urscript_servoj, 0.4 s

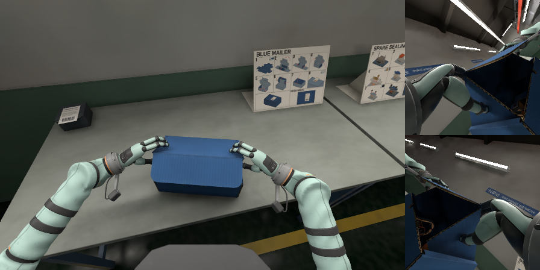R joints -6 13 -3 124 99 -54 -46, 391 -108 1014, 52 65 -55, 32 45 83, 45, tips 11 11 104, 18 69 106, 3 68 105. L joints 3 39 -12 117 126 -40 -63, 407 133 1017, 43 -71 -56, -26 49 -83, 64, tips 12 0 104, 17 -76 105, 4 -76 105. Torso joints 315. Base. Head 0 45. Camera 102 1 1443, 66 0 -75, 0 -100 0
servoj([-0.0989, 0.2353, -0.0472, 2.1711, 1.7315, -0.9446, -0.8109]) # right
rq_move(112) # right
set_thumb([0.011, 0.011, 0.104]) # right
set_index([0.018, 0.069, 0.106]) # right
set_middle([0.003, 0.068, 0.105]) # right
servoj([0.0457, 0.6778, -0.2144, 2.0380, 2.1915, -0.6920, -1.1073]) # left
rq_move(53) # left
set_thumb([0.012, 0.000, 0.104]) # left
set_index([0.017, -0.076, 0.105]) # left
set_middle([0.004, -0.076, 0.105]) # left
set_torso([0.315])
set_base([0.000, 0.000, 0.0000])
set_head([-0.0003, 0.7861])

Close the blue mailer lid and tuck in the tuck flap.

servoj([-0.0976, 0.2395, -0.0497, 2.1779, 1.7168, -0.9452, -0.7980]) # right
rq_move(117) # right
set_thumb([0.012, 0.012, 0.104]) # right
set_index([0.017, 0.067, 0.106]) # right
set_middle([0.003, 0.067, 0.105]) # right
servoj([0.0457, 0.6660, -0.2071, 2.0201, 2.2212, -0.7192, -1.1233]) # left
rq_move(61) # left
set_thumb([0.014, -0.002, 0.104]) # left
set_middle([0.004, -0.077, 0.105]) # left
